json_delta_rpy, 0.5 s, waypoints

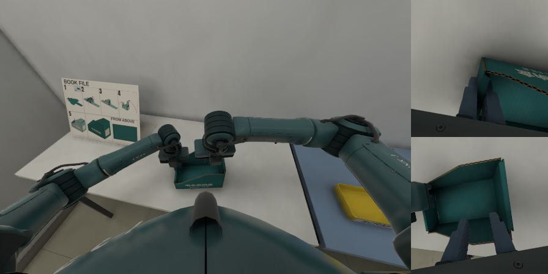R 389 -22 180, 29 3 -96, 10 -99 0, 30. L 440 125 41, 2 1 -100, 4 -100 0, 8. Base. Head 0 46. Camera 108 0 578, 70 0 -71, 0 -100 0

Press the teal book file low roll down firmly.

{"right": {"position": {"x": -35.0, "y": 54.3, "z": -24.1}, "rotation": {"roll": 4.2, "pitch": -18.3, "yaw": 3.0}, "grip": 0.00}, "left": {"position": {"x": 0.1, "y": 1.1, "z": -8.0}, "rotation": {"roll": -0.4, "pitch": 0.8, "yaw": 0.0}, "grip": 0.06}}
